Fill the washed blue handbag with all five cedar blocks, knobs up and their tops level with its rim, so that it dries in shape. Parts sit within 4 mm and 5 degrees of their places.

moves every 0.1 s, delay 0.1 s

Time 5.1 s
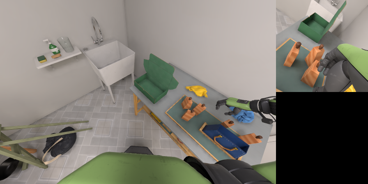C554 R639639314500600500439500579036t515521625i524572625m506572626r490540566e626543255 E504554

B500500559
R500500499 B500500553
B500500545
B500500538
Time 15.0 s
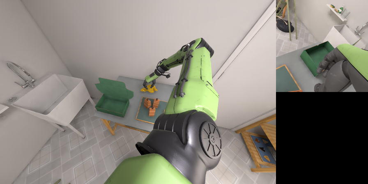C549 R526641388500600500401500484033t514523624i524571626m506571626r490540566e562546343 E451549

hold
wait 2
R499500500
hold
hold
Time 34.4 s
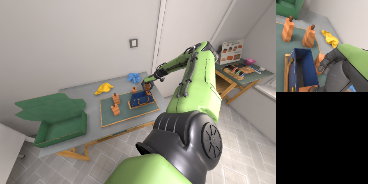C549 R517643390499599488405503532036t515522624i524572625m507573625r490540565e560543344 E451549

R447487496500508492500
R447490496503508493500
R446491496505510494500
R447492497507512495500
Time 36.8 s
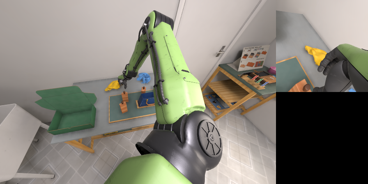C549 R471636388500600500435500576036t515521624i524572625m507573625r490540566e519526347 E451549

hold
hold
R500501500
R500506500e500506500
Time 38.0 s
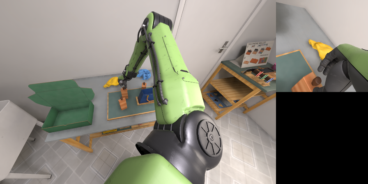C549 R472637388501600500435501576036t515521624i524572625m507573625r490540566e519527347 E451549

hold
hold
Rt500503500i500496500m500497500
R500500498t500505500i500495500m500496500
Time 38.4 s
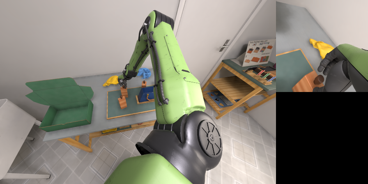C549 R471636388500600500435500576036t515522624i524572625m507573625r490540566e519526347 E451549

R500500499i500495500m500496500
Rt500504500i500495500m500496500
Rt500504500i500495500m500496500
Ri500495500m500496500
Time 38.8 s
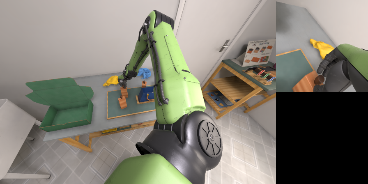C549 R471636387500600500435500576025t515527624i524565626m507567625r490540566e519526347 E451549

Rt500504500i500494500m500496500
Rt500504500i500494500m500496500
Rt500504500i500494500m500496500
Rt500504500i500494499m500495500
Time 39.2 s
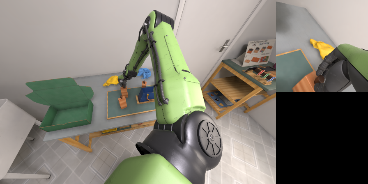C549 R471636387500600500435500576013t515532624i524558626m507562625r490540566e519526347 E451549

Rt500499500i500499499m500495500
Rt500503499i499497499m499499499
Rt501510497i499496499m499498498r500500498
Rt501513496i499494498m499497498r500500497
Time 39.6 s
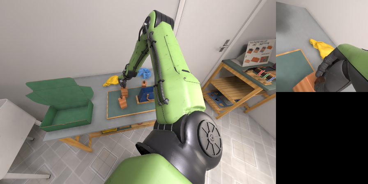C549 R471636387500600500435500576012t515532624i524556625m506560625r490540566e519526347 E451549

Rt501511497i499495498
Rm500494498r500500497
Ri499497499r500500497
Rt500509497m500493497
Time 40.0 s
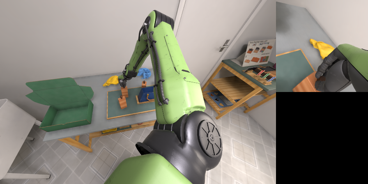C549 R471636387500600500435500576008t516535624i524554625m506561625r490540562e519526347 E451549

Rt500510497r500500497
Ri499496499
Rm500493497r500501497
R500497500t499511497e500497500
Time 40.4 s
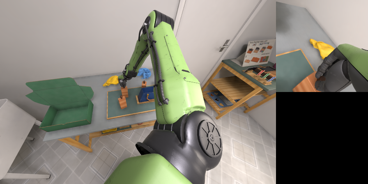C549 R471636387500600500435500576007t516535624i523554625m506560625r490540559e519526347 E451549

R500491500m500492497r500501498e500491500
R500483500t500512496r500501499e500484500
R500477499t500513496m500491496r500501499e501478500
R500472499i499496499m500490496r500501499e504475500
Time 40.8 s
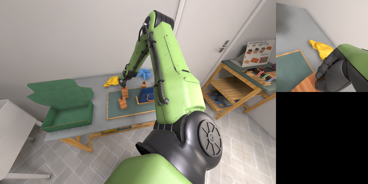C549 R471636387500600500435500576007t515535624i523553625m506561625r490542557e519524347 E451549

R500469499t500514495m499489495r500501499e506473499
R500471499e505474499
R500474499e502476500
R500476500e500477500
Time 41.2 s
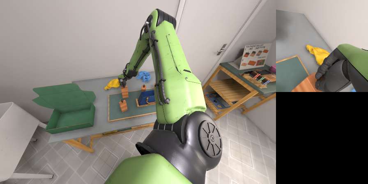C549 R471634387499600500434499575006t515536624i523552625m505561625r490543556e521524347 E451549

R499475500e500477500
R500475499e501476500
R500475499e501477500
R500476499e500477500
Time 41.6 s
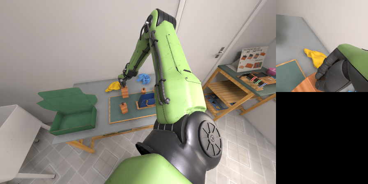C549 R471634387499600500434499575006t515536624i523552625m505561625r490543556e521524347 E451549

R500476500e500477500
R500476500e500477500
R500478500e498478500
R500484499t499513496m500488495e495482500
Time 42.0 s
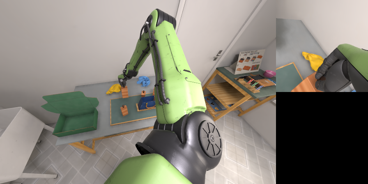C549 R471635387499600500434500575006t515536624i523552625m505561625r490543556e520524347 E451549

R500491499e496490500
Re499497500
hold
hold
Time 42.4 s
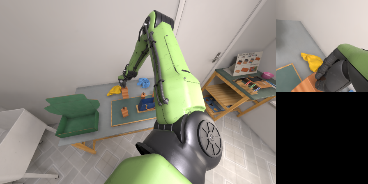C549 R472636387500600500435500576006t515536624i523552625m505561626r490543556e519526347 E451549

hold
Rt499513495i500498499m500488494
R506494501500496500500
R518486505498489500500
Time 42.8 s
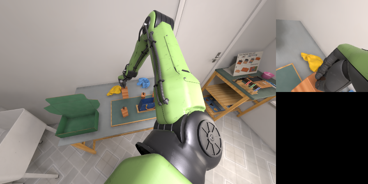C549 R472636387500600500434500575005t515536624i523551625m505561626r490543556e521526347 E451549

R525483506498483500500
R525485504498481501500
R521488501498481502500
R517491499498481502500
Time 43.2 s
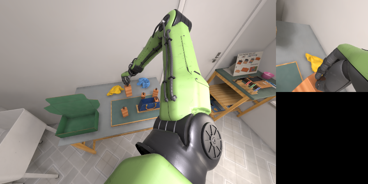C549 R482629389499600497417501555005t515536624i523551624m505561625r490543556e539527346 E451549

R515493498498481501500
R515494498498481501500t498513496i499500500
R517495498498481502500
R518494497498481502500
